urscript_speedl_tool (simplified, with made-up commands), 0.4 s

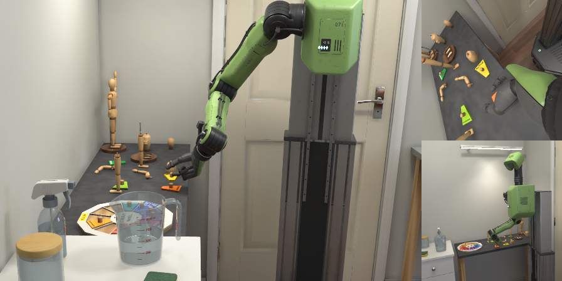R -121 581 1731, -91 40 10, 37 69 63, 21, tips 15 21 124, 15 72 126, 6 43 74, -10 40 66. Base. Camera 651, 1 26 97, 100 -2 0

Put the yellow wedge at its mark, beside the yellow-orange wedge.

speedl(in_tool([0.126, 0.131, -0.002, -0.16, -0.62, -1.38]), a=5)
rq_move(199)
set_thumb([0.000, 0.000, 0.000])
set_index([0.000, 0.000, 0.000])
set_middle([0.000, 0.000, 0.000])
set_ring([0.000, 0.000, 0.000])
set_base([0.000, 0.000, 0.000])
